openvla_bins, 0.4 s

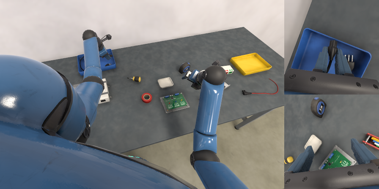R 268 -69 706, 3 0 100, 86 51 -2, 94. L -245 -272 947, 19 20 96, 49 83 -27, 22. Base. Camera 690, 0 -55 -83

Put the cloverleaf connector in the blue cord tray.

128 128 128 128 128 128 255 128 133 138 124 129 125 1 128 128 128
